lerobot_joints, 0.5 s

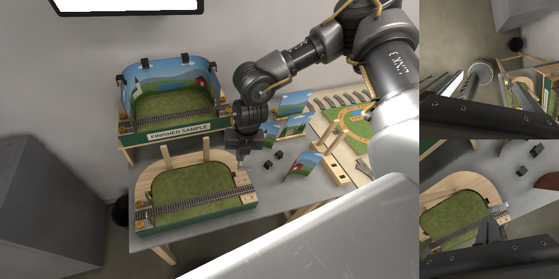R joints 100 37 -126 123 -61 -8 15, 419 -267 200, 0 0 -100, -41 -91 0, 1. L joints 164 59 -134 135 -84 39 -150, 331 400 498, 0 -1 -100, 82 -57 0, 110. Torso joints 928. Base. Head -23 52. Camera 119 -29 767, 57 -24 -79, -39 -92 0
{"right_j1.pos": 100.3, "right_j2.pos": 37.0, "right_j3.pos": -125.5, "right_j4.pos": 122.9, "right_j5.pos": -60.6, "right_j6.pos": -8.1, "right_j7.pos": 15.4, "right_grip.pos": 1, "left_j1.pos": 164.0, "left_j2.pos": 58.5, "left_j3.pos": -134.5, "left_j4.pos": 135.2, "left_j5.pos": -83.7, "left_j6.pos": 39.3, "left_j7.pos": -150.5, "left_grip.pos": 100, "t1.pos": 927.7, "forward.pos": 0.0, "left.pos": 0.0, "turn_left.pos": 0.0, "pan.pos": -23.1, "tilt.pos": 52.0}

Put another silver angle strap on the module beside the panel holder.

{"right_j1.pos": 91.6, "right_j2.pos": 35.6, "right_j3.pos": -124.0, "right_j4.pos": 123.5, "right_j5.pos": -60.7, "right_j6.pos": -16.2, "right_j7.pos": 1.8, "right_grip.pos": 0, "left_j1.pos": 163.9, "left_j2.pos": 58.8, "left_j3.pos": -134.4, "left_j4.pos": 135.3, "left_j5.pos": -83.8, "left_j6.pos": 39.1, "left_j7.pos": -150.5, "left_grip.pos": 100, "t1.pos": 928.6, "forward.pos": 0.0, "left.pos": 0.0, "turn_left.pos": 0.0, "pan.pos": -23.0, "tilt.pos": 52.0}
